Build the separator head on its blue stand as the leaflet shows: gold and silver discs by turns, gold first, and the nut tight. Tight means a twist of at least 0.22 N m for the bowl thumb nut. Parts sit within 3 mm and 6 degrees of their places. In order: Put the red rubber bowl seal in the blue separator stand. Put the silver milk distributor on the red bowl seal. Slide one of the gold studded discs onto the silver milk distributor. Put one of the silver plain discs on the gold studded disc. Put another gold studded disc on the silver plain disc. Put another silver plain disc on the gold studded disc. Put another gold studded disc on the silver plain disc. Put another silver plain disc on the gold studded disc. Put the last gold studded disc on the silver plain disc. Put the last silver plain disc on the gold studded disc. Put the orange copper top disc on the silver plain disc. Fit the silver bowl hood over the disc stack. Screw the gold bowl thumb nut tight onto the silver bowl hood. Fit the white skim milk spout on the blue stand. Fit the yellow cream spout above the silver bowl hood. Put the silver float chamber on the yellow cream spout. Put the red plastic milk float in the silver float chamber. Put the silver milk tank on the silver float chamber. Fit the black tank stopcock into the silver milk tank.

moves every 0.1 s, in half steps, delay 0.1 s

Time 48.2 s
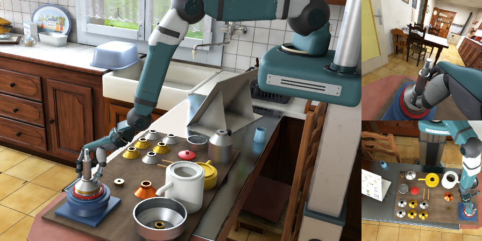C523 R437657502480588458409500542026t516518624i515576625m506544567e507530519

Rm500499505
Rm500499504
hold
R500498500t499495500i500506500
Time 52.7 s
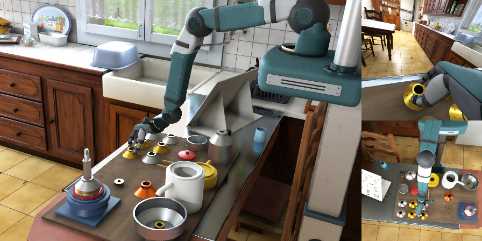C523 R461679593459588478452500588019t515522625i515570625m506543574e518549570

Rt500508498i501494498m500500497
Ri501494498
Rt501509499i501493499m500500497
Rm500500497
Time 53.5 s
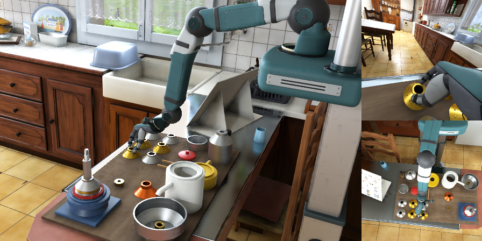C523 R461678593459588478452500588017t515524625i516569625m506543568e518549571

R499480496m500500497
R495462485500498500500t501504499i500495499
R489446468500494500500m500501499
R484434446500490500500
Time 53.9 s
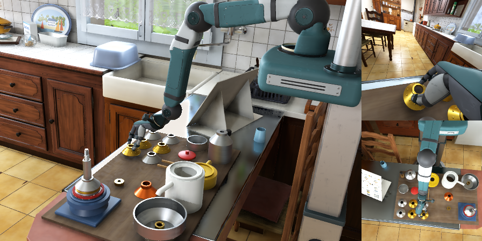C523 R460673591459588477451500587018t516524625i516569625m506544565e517545570

R481430430500486500500t500505499
R478430419500484500500t500507499i501493499
R474432416500482500500i501492498m500500499
R473436412499482498500t500509498i501491498
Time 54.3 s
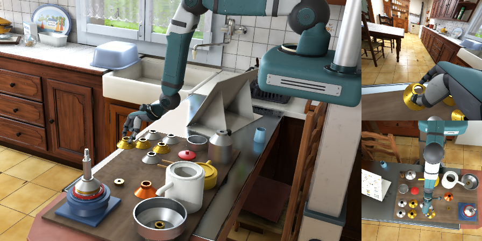C523 R457659577461588473443500582018t516523624i515569625m506544565e513530564

R474438409499482498500t501510498i501491498m500500498
R474438408500482500500i501491498
R474438408500482500500m500501499
R474440408500482500500
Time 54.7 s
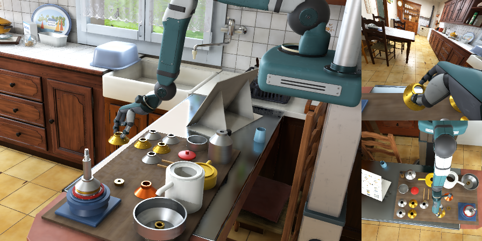C523 R452646560465588469433500574018t516524624i515568625m506544563e511517553

R474440408500482500500
R474442408500482500500
R473442406500482500500
R474446403500480500500
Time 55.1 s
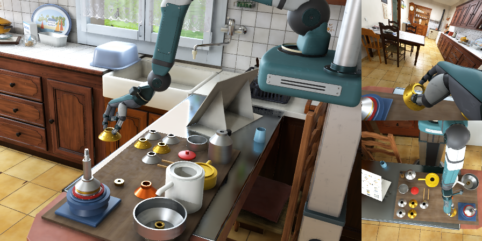C523 R447634542470588464423500564018t516524624i515568625m506545563e511506542

R474450401499480498500
R473458399499482498500
R471464398498482501500
R473478397498482501500
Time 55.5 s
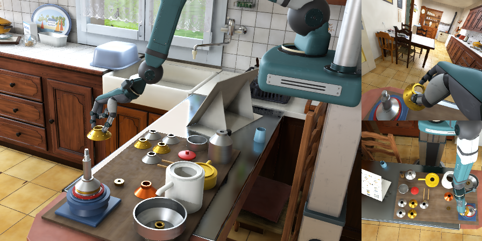C523 R442625522475589461416500554018t516524624i515568625m506545563e513498531

R474490403500482500500
R481504424500486500500
R487510447500490500500
R493508473t500509498
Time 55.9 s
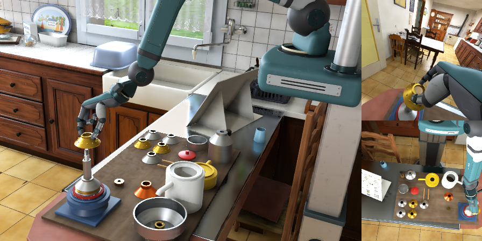C523 R437623505480589458410500544018t516524624i515568625m506545563e514499522

Rt500506499i501495499
Rt500504499i500496499m500499501
R502500499m500499502
R502502499m500499503
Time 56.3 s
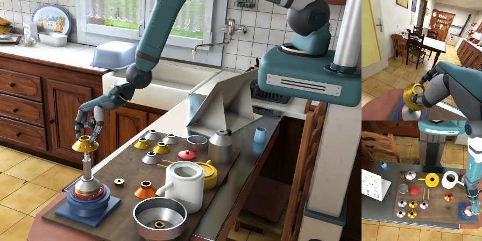C523 R437624503480588458410500543018t516523624i515569625m506545564e513500520

R502514499
R502530499
R502548499
R502562499
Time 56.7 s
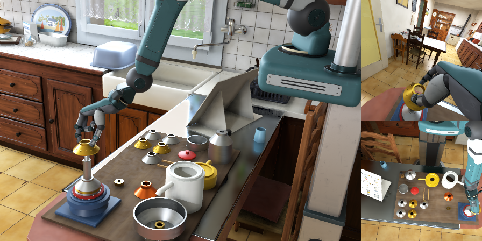C523 R437628503480588458410500543018t516523624i515569625m506544566e512503520

R503568501
R501568502
R501568502m500500501
R501568502
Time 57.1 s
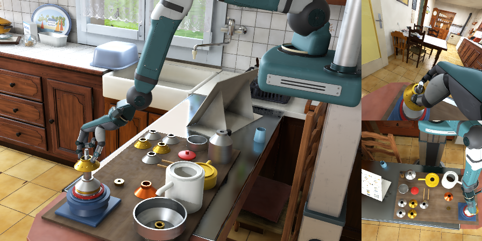C523 R437642502481588458409501543018t516523624i515569625m506544566e509514519

R501560502t500505499i501495499
R501548502t500506499i501493499m500500499
R501534502t500507499m500500498
R501522502t500504499i501496499
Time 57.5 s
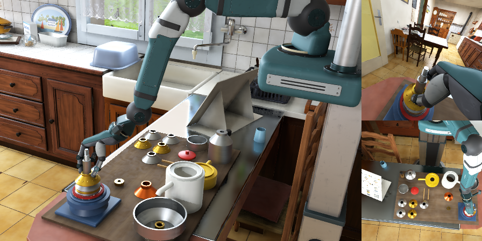C523 R437653502481588458410501543018t516523624i515569625m506544566e507526519

R501510502m500501500
Rm500500501
hold
R500500500
Rt500503500i500497500
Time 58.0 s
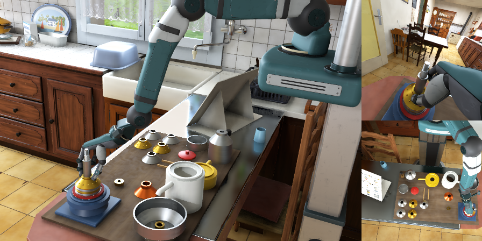C523 R437655503480588458410500543018t515523624i516569625m507544566e507529519

Rt500501500i500499500
Rt500499500i500501500
Rt500497500i500503500
Rt500495500i500505500
hold
Ri500504500m500500502
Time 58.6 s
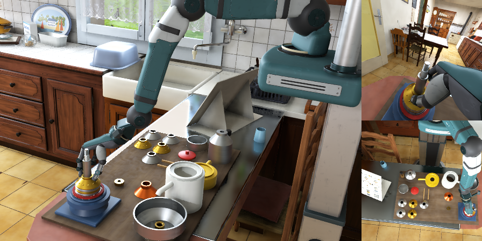C523 R437655503480588458410500543023t515520624i515572625m507544566e507529519

Rm500500505
Ri500502500m500500506
Rm500500505
Rm500500503
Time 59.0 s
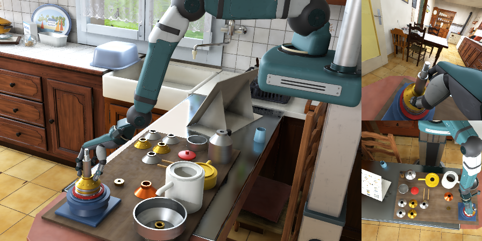C523 R437655503480588458410500543027t515518624i515576625m507544570e507529519

Rm500500502
hold
hold
R500482500t500494500i500506500m500500501
R500458500
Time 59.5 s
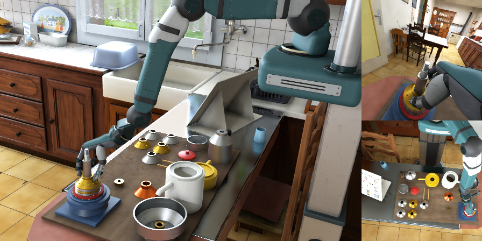C523 R437655503481588458410500543028t515517624i515576625m506544574e507529519

R500428500t500495500
R500408500
R501398502
R504402505
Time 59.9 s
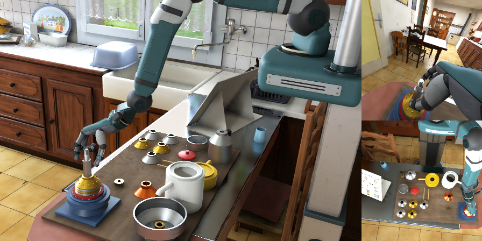C523 R437640503480588458410500543036t515512624i515582625m506544574e508516520

R514428523500504500500
R528458546500508500500
R540494571500514500500
R546518588500516500500
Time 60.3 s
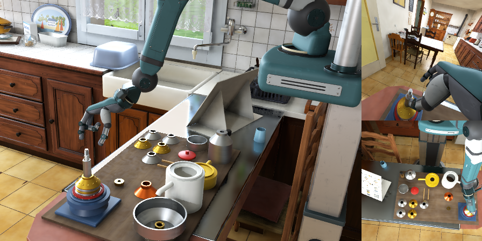C523 R441627509478588459411500546036t515512624i515582625m506544574e512502522

R550538593500518500500
R552546594500518500500
R552550593500520500500
R550550593500520500500
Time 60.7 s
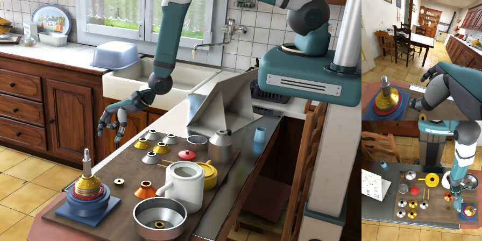C523 R451635528473588461418500557036t515512624i515582625m506544574e511504532

R550554593500520500500
R550556593500520500500
R549556591500522500500
R549554591500522500500
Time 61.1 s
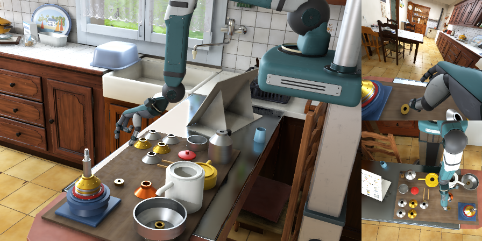C523 R461646546468588465427500568036t515512624i515582625m506544574e510512543

R549556591502522499500
R549556591502522499500
R549558591500522500500
R548560589500522500500
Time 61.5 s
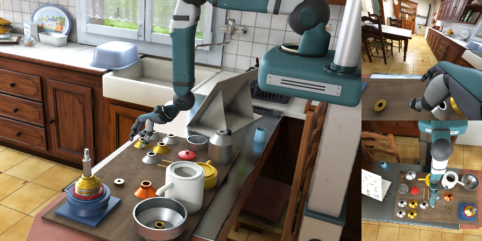C523 R471659566462588472440500580036t515512624i515582625m506544574e512526560

R547560586500522500500
R545556580500520500500
R536544566502516499500
R526532546502512499500
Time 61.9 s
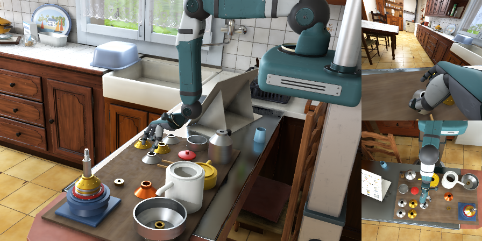C523 R479669580459588476451500587036t515512624i515582625m506544574e516535568

R514518525
R506506511
hold
hold
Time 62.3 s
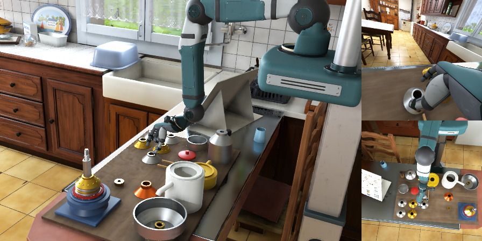C523 R481672585458588478454500589036t515512624i515582625m506544574e518539572

hold
hold
R500514500t500506500i500495500
R502526499
R502532499t500506500i500495500
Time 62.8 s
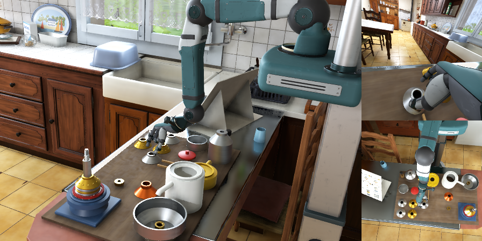C523 R481674585458588478454500589033t515514624i515580625m506544574e518540573

R500530500t500504500i500495500
R500518500t500503500i500495500
Rt500503500i500495500
Rt500504500i500495500
